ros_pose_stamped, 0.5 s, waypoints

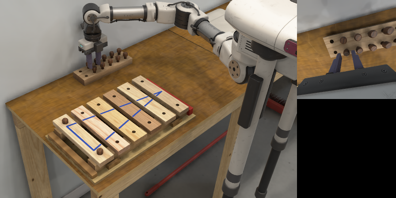R 819 195 73, 0 0 -100, 0 -100 0, 31. Base. Camera -292 1008 994, 54 -56 -63, -69 -72 4
pose: {position: {x: 0.8186, y: 0.1946, z: 0.0734}, orientation: {x: -1.000, y: 0.000, z: 0.002, w: 0.001}}
gripper: {position: 0.0315}
base: {forward: 0.0000, left: 0.0000, turn_left: 0.000}

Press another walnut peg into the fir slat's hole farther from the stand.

pose: {position: {x: 0.8186, y: 0.1947, z: 0.0595}, orientation: {x: -1.000, y: 0.000, z: 0.001, w: 0.001}}
base: {forward: -0.0005, left: 0.0002, turn_left: 0.000}
